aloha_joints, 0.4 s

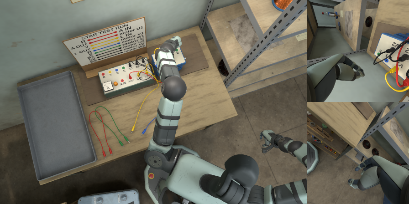R joints 142 36 6 129 18 1 -54, 382 -256 971, -29 -16 -94, 80 49 -33, 17, tips 12 19 104, 13 60 105, 6 36 62, -8 34 55. L joints 135 8 -29 88 -26 0 -62, 624 406 1101, 31 53 -79, -77 63 12, 0, tips 11 -36 105, 14 -44 106, 5 -37 57, -8 -34 52. Torso joints 815. Base. Camera 39 218 2268, 21 11 -97, 44 -90 0
[2.348, 0.133, -0.504, 1.539, -0.457, 0.000, -1.082, 0.00, 0.011, -0.036, 0.105, 0.014, -0.044, 0.106, 0.005, -0.037, 0.057, -0.008, -0.034, 0.052, 2.485, 0.624, 0.110, 2.244, 0.307, 0.014, -0.945, 0.21, 0.012, 0.019, 0.104, 0.013, 0.060, 0.105, 0.006, 0.036, 0.062, -0.008, 0.034, 0.055, 0.815, 0.000, 0.000, 0.000]

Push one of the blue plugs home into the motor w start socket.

[2.445, 0.019, -0.479, 1.808, -0.390, 0.172, -1.040, 0.17, 0.013, -0.020, 0.104, 0.013, -0.058, 0.105, 0.005, -0.037, 0.062, -0.008, -0.034, 0.055, 2.486, 0.625, 0.110, 2.245, 0.307, 0.015, -0.946, 0.20, 0.012, 0.019, 0.104, 0.013, 0.060, 0.105, 0.006, 0.036, 0.062, -0.008, 0.034, 0.055, 0.815, 0.000, 0.000, 0.000]
